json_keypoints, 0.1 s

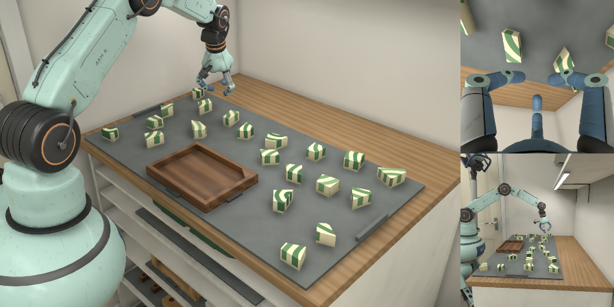R 643 206 983, 18 11 -98, 15 98 14, 40, tips 0 -30 137, 23 13 131, -24 14 131. Base. Camera -277 -825 1592, 58 63 -52, 72 -69 -3
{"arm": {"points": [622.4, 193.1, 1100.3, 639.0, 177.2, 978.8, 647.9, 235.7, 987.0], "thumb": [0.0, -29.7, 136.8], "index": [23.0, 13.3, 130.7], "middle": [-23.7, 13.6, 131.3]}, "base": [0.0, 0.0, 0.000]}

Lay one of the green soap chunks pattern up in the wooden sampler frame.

{"arm": {"points": [630.3, 251.0, 1087.2, 655.0, 234.0, 966.5, 659.2, 298.6, 976.0], "thumb": [0.0, -30.8, 133.1], "index": [25.1, 14.2, 131.5], "middle": [-24.6, 14.5, 132.4]}, "base": [-0.2, 0.1, 0.000]}
